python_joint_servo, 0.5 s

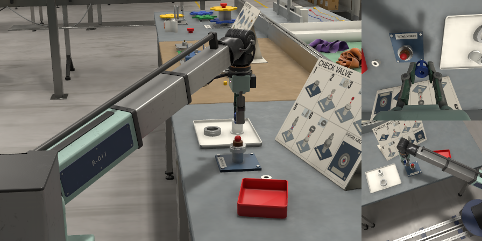R joints 40 102 190 190 0 -102 50, 682 -523 129, 0 0 -100, 100 0 0, 28. Torso joints 590. Base. Camera -1020 -263 673, 95 -5 -31, -6 -100 -2
arm.servo_j([0.692, 1.783, 0.190, 0.190, 0.002, -1.785, 0.875])
arm.gripper.move(0.028)
torso.move(0.590)
base.move(0.000, 0.000, 0.000)

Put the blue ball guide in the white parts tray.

arm.servo_j([0.635, 1.689, 0.233, 0.233, 0.003, -1.688, 0.932])
arm.gripper.move(0.000)
